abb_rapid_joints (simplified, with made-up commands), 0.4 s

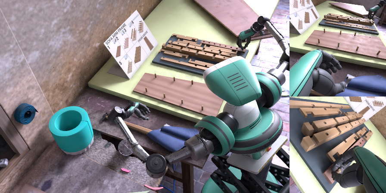R joints 94 92 -59 67 120 -83 -65, 497 -597 93, 1 0 -100, 76 65 1, 0, tips 15 40 124, 24 53 124, 6 57 125, -10 40 64, -21 39 57. L joints 100 78 -60 91 138 -89 -12, 499 295 172, -48 -46 -75, -70 71 1, 31, tips 15 -24 124, 22 -70 126, 4 -70 125, -13 -71 121, -27 -72 109. Torso joints 61. Base. Camera -406 944 1445, 57 -41 -71, -68 -73 -12
T_ROB_R: MoveAbsJ [93.7,91.7,-59.4,67.0,120.0,-83.4,-64.8], v10, fine, tool0;
T_ROB_R: g_MoveTo 0.5;
T_ROB_R: Set_thumb [15.4,39.5,123.9];
T_ROB_R: Set_index [23.8,52.6,124.5];
T_ROB_R: Set_middle [5.7,57.4,125.1];
T_ROB_R: Set_ring [-10.0,40.2,63.7];
T_ROB_R: Set_little [-21.3,39.2,57.2];
T_ROB_L: MoveAbsJ [100.0,77.8,-60.2,90.6,137.7,-88.7,-12.0], v10, fine, tool0;
T_ROB_L: g_MoveTo 31.2;
T_ROB_L: Set_thumb [14.8,-23.7,124.4];
T_ROB_L: Set_index [21.5,-69.5,125.9];
T_ROB_L: Set_middle [3.6,-70.2,125.1];
T_ROB_L: Set_ring [-13.0,-70.6,121.2];
T_ROB_L: Set_little [-27.1,-72.4,109.0];
Set_torso [61.1];
Set_base [0.0,0.0,0.0];

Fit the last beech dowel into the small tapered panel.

T_ROB_R: MoveAbsJ [98.1,89.1,-53.0,67.2,114.6,-91.2,-59.6], v150, fine, tool0;
T_ROB_R: Set_thumb [15.3,46.6,122.2];
T_ROB_R: Set_index [22.8,49.9,124.0];
T_ROB_R: Set_middle [6.4,52.5,123.2];
T_ROB_R: Set_ring [-9.9,40.2,59.3];
T_ROB_R: Set_little [-21.0,39.7,54.1];
T_ROB_L: MoveAbsJ [100.0,77.8,-60.2,90.6,137.7,-88.6,-12.1], v10, fine, tool0;
T_ROB_L: g_MoveTo 31.5;
T_ROB_L: Set_thumb [14.9,-23.9,124.4];
T_ROB_L: Set_middle [3.3,-70.4,125.2];
T_ROB_L: Set_ring [-13.0,-71.5,121.2];
T_ROB_L: Set_little [-27.2,-72.7,109.0];
